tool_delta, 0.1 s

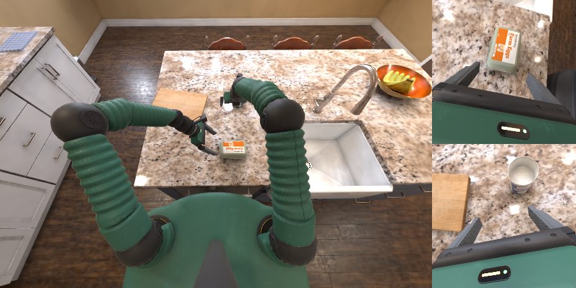R 90 669 612, -4 88 47, 99 -1 11, 110. L -11 705 377, 59 81 1, 1 0 -100, 110. Base. Camera 1750, 0 89 46, 100 0 0

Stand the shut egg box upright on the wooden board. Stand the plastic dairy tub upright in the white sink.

R513518517498516502500 L498498532500499499500 B500500500
